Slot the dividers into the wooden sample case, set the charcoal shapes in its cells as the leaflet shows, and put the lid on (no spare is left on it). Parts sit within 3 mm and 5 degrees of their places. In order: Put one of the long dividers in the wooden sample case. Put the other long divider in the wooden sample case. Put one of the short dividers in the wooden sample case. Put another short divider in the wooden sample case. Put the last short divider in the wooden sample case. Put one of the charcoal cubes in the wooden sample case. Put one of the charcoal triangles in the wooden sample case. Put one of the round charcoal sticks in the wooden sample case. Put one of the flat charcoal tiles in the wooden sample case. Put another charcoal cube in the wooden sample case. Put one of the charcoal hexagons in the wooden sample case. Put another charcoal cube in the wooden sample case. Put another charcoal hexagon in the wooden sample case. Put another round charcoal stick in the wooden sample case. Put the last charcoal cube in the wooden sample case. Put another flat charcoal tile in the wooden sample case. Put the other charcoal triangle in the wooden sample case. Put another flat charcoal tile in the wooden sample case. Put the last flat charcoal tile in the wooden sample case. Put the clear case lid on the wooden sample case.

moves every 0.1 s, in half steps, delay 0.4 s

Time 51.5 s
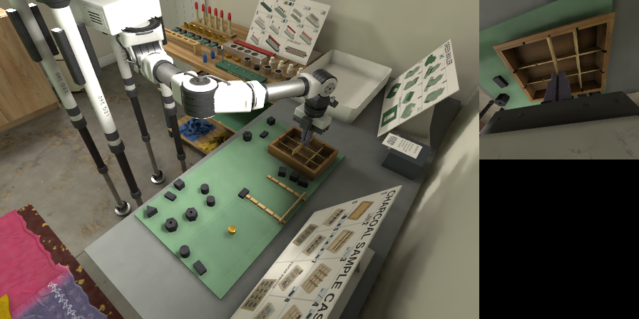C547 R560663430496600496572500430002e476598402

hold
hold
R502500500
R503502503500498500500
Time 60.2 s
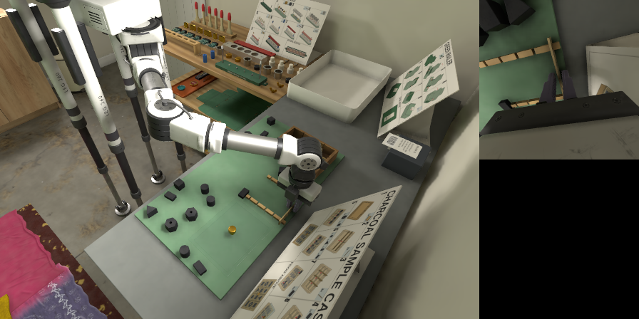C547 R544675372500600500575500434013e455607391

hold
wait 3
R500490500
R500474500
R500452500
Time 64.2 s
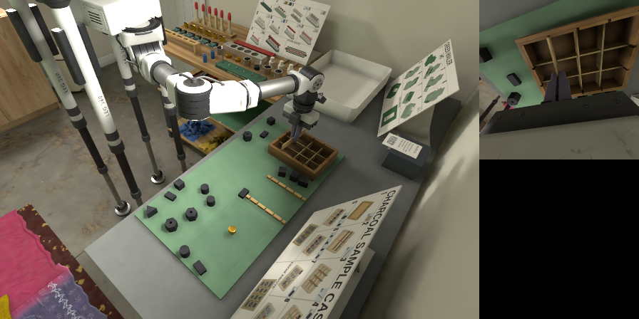C547 R552664438495600496572501430002e473598400

R503502503
R503504503502500499500
R502504500505500495500
R500506500508500492500
R500506500508500492500
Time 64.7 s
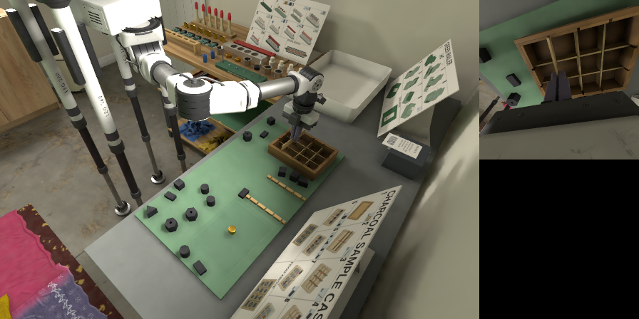C547 R552665438495600496572500430002e473598400

hold
hold
hold
R500508500
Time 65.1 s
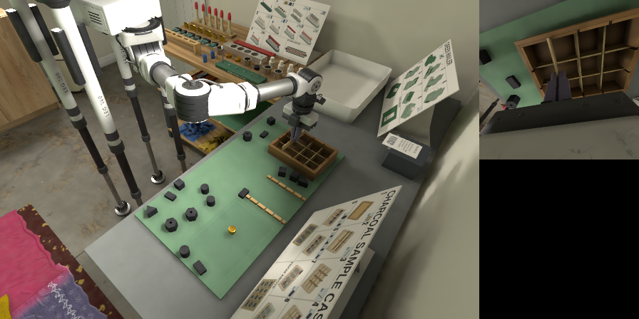C547 R552666438498600498572500430002e472600399

R498514500
R498518500
R500516500
R500516500
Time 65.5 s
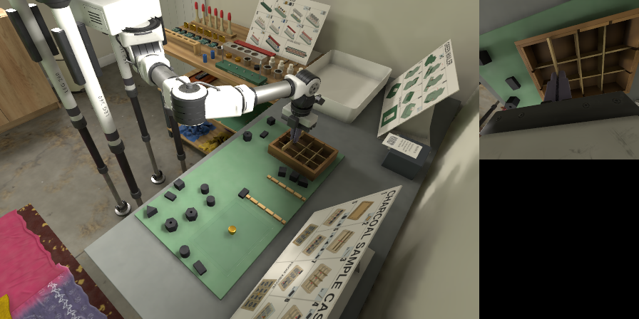C547 R552666438500600500572500430002e470601398

R500514500
R500512500
R500508500
hold
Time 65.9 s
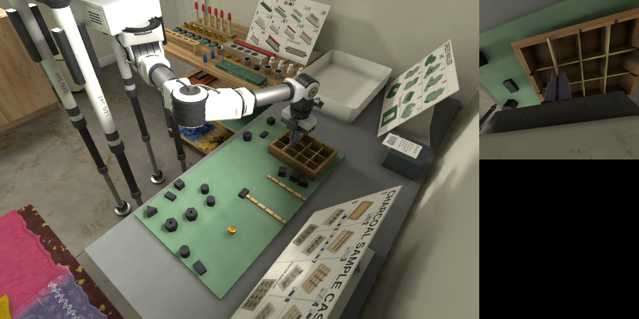C547 R552669438500600501572500430002e470602398

R500502500
hold
hold
R500504500
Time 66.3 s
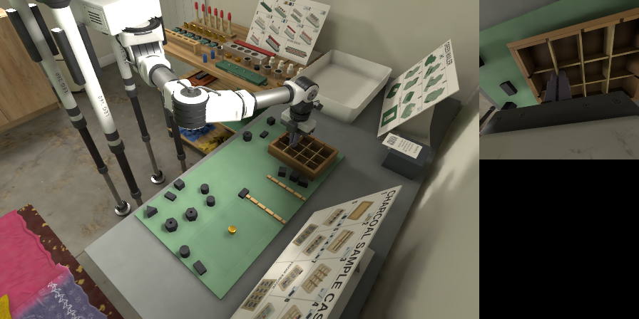C547 R552672438500600500572500430002e470603398

R500510500
R500512500
R500508500
R500504500
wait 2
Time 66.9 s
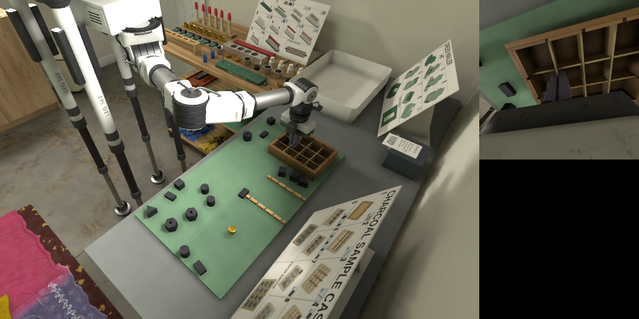C547 R552673438500600501572500430002e470604398

R500502500500500500511
hold
hold
hold
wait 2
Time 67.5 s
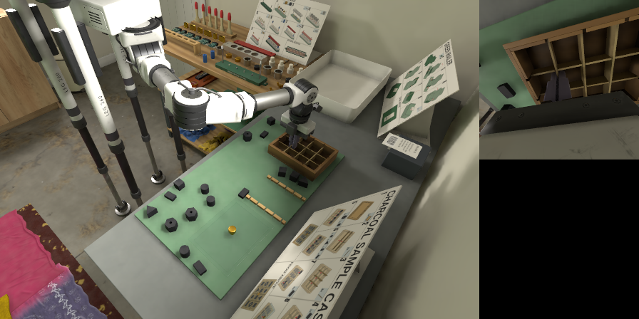C547 R552674438500600500572500430002e471604398

R500488500500500500520
R500474500
R500458500
R499452498500498500500
R492450480500488500500
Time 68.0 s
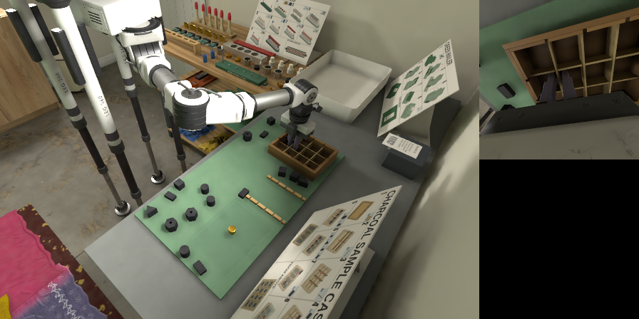C547 R552674438500600500572500430013e470604398

R483454459500476500500
R475466439500468500500
R470480427500464502500
R467492422500462502500
